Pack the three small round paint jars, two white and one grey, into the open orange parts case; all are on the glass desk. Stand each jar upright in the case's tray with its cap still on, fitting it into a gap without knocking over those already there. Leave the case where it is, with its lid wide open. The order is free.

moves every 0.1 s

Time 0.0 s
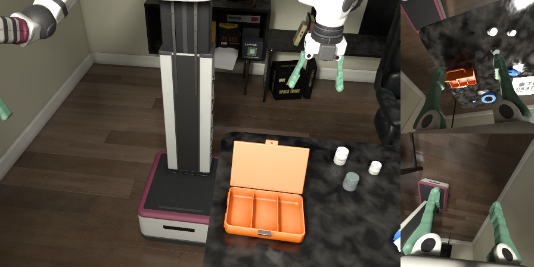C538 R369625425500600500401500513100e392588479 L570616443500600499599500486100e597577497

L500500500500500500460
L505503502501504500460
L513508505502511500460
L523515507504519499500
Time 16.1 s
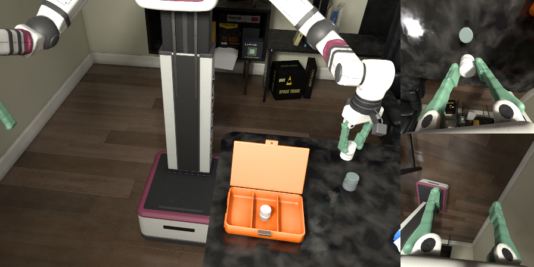C538 R370632425500600500401500513100e392596479 L598654427499600500406499467030e585602491

L486497446500504499500
L482499449500504499500
L478500454500504499500
L471499459499504498500
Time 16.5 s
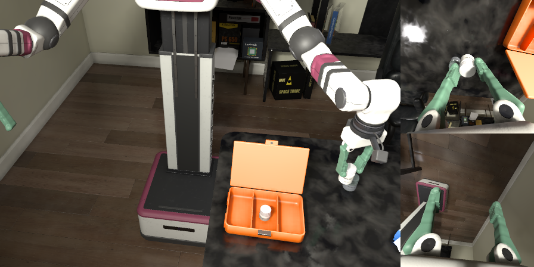C538 R370632425500600500401500513100e392596479 L591654408499600501404499472030e566597464

L461499466499504498500
L454500476499504499500
L449500487499504500500
L447500497500503500500
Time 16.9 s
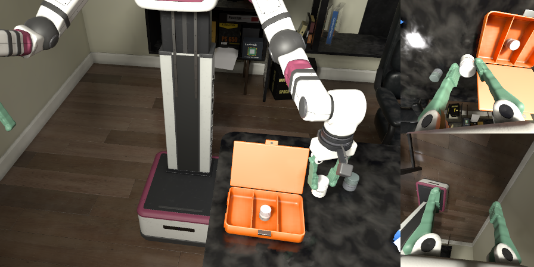C538 R369632424500600500401500513100e392596479 L568654397501600500402500478030e552595456

L447501504500503500500
L449501506500504501500
L455502506501503501500
L463503504501502500500
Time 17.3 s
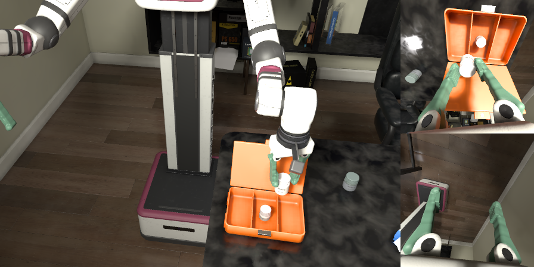C538 R369632425500600500401500513100e392596479 L546654399500600500402500483030e542604460

L473504503500502500500
L483504502
L493503501500501501500
hold
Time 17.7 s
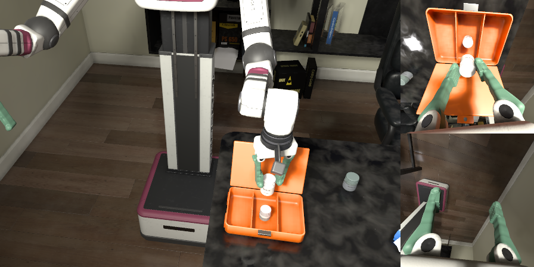C538 R369632425500600500401500513100e392596479 L540656400500600500401500484030e537606461

hold
hold
hold
L500509501
L500518501
